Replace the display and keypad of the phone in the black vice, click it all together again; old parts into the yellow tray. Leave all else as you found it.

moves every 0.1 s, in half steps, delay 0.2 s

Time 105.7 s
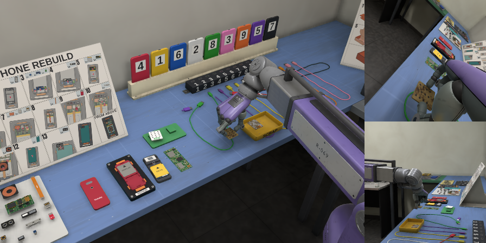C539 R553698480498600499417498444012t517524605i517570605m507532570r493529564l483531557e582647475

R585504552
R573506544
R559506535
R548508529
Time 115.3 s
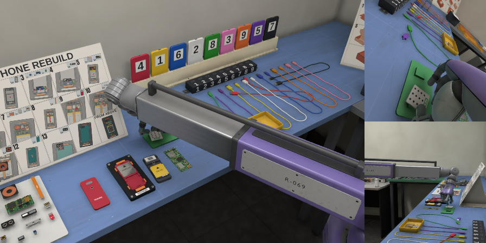C539 R488705484501600501595499531021t517520605i517576605m506536587r491532578l482532570e482654456

R500512500
hold
R501500499
Rt500501499i500498500
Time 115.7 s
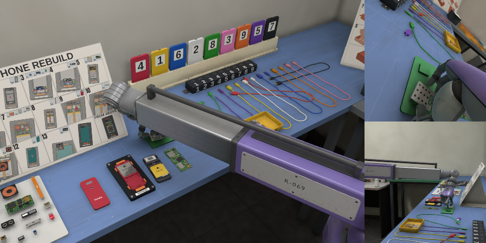C539 R487709484501600501595499531021t517520605i517576605m506536587r491532578l482532570e482657457

Rt500504498i500495500
Rt500505499
Rt500505499i500495500
Rt500501500i500498500
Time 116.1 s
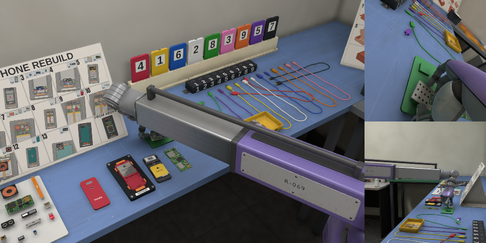C539 R487709484501600501595499531016t517524604i517572605m506536587r491532578l482532570e482657456

Rt500503499i500496498m500498496r500499496l501500497
Ri501496498l502499496
Rt501504498i501496498m500498496r500499496
Rm500498496r500499496l502499496
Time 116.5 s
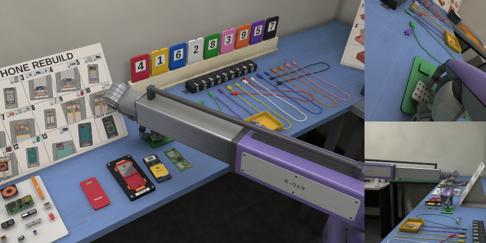C539 R487709484501600501595499531013t517524604i517571605m506535584r491531576l482531568e482657456

Rm500498496r500499496l501499496
Ri500495499m501499496r500499496
Rt499504499m501499496r500499496l501500497
R503492500
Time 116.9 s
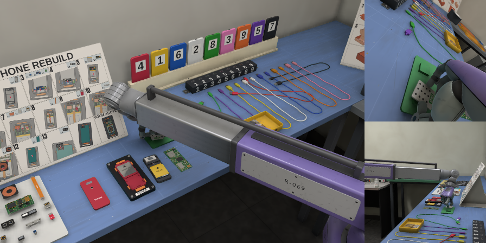C539 R487709484501600501595499531012t518525604i517571605m507533578r492530571l483530562e482657456

R503484500i501495498m500500497r500499496
R500472497m500500497r500500496l500501499
R499464493
R498462480500492500500
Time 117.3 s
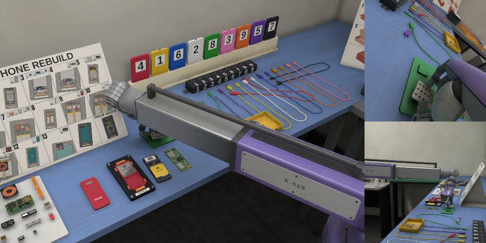C539 R487706484501600501595499531012t517525604i517571606m507532575r492529568l483530560e482654456

R496466469500480500500t500504499m500500498r500500497l501500500
R493476469500462500500
R496486474500444500500
R497492479500436500500
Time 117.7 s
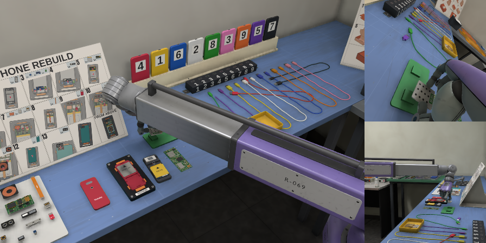C539 R486699479501600501590499544012t517525604i517571605m507532573r492529567l483531559e483648449

R497492476500434500500
R496494474499434501500
R496496474499434501500
R496496471500434500500
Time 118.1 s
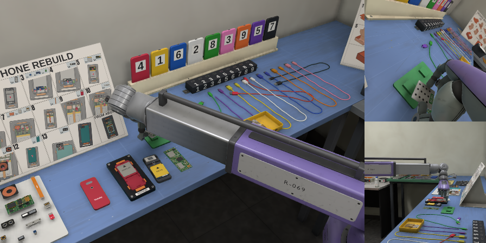C539 R485698474501600500560499580012t517525604i517571605m507532572r492529566l483531558e492647436

R494496470501434501500
R494496467500432503500
R494498467499432501500
R494498467499434501500
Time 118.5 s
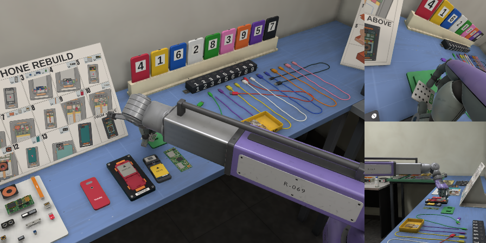C539 R483698468501600500515500599012t517525604i517571605m507532572r492529566l483531558e504647427

R494500467500434503500
R494500467500434503500
R494500467499434501500
R494498467499434501500
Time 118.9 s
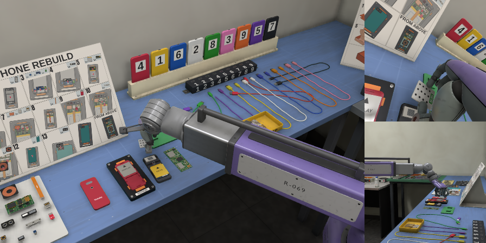C539 R482698461501600501467500595012t517525604i517571605m507532572r492529566l483531558e515647422

R494498467499434501500
R494498467499434501500
R492500467499434501500
R493500469499434501500
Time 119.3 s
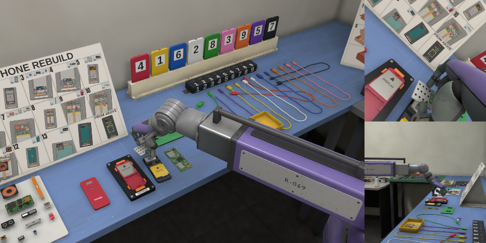C539 R480697454501600501427500569012t517525604i517571605m507532572r492529566l483531558e523647423

R493500469497432503500
R494500470497432503500
R494502470497434500500
R494504473497434500500
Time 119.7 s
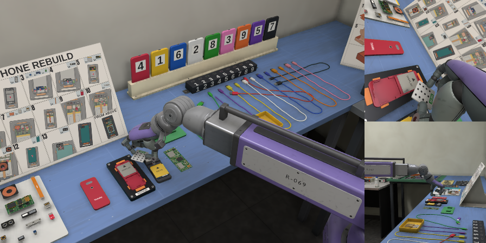C539 R478698447499600501404499527012t517525604i517571605m507532572r492529566l483531558e526647428

R494504476497432500500
R495504477497432500500
R495504477497434500500
R497504481497440500500
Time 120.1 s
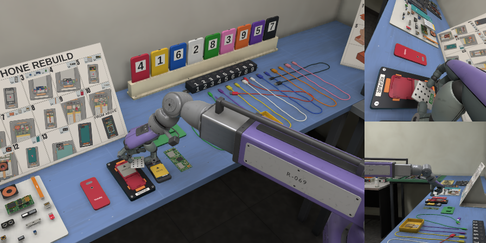C539 R477699442499600501402500479012t517525604i517571605m507532572r492529566l483531558e523648435

R496506484497448500500
R495516477497466500500
R494526470497484500500
R495526477
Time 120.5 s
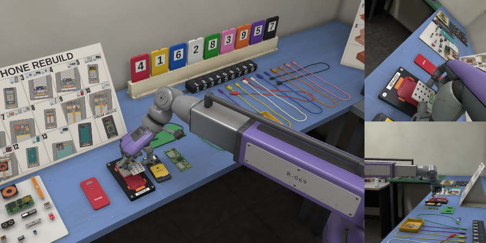C539 R476701438499600500416499446012t517525604i517571605m507532572r492529566l483531558e517649440

R498522489
R500514497
hold
hold
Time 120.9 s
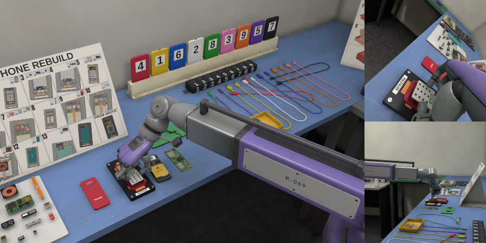C539 R475706434499600500417499444012t517525604i517571605m507532572r492529566l483531558e516654438

hold
R503504503499502501500
R505508506
R504510504499502501500
R503508500
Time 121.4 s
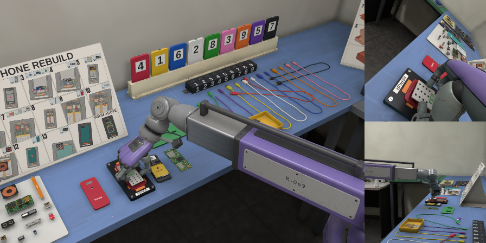C539 R475707435498600499416498445012t517525604i517571605m507532572r492529566l483531558e517655438

R503506497
R503502494
R500502494
R499502496
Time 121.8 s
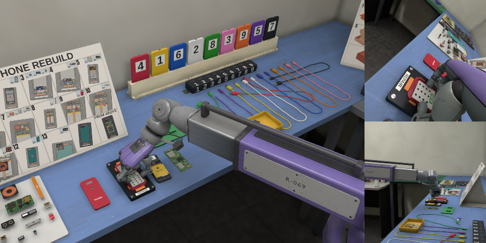C539 R476708435498600499416498446012t517525604i517571605m507532572r492529566l483531558e517656438

R499502499498500504500
R499500501497500506500t501503500i501496499
Rt500501500i500499500r500500499
R501498501499500501500t500500499i500501500r500500501l499500500
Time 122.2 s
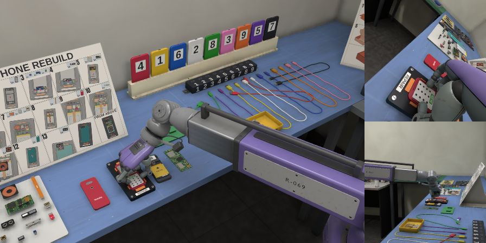C539 R475709434496600497416495446012t517525604i517571605m507532572r492529566l483531558e518657438

Rt499499499r499500500l499500500
R503498500i500502500r500500499l501500500
Rt499496501i499504500m500501505r500500503l500500502
Rt500497502m499502509r500502505l501499506
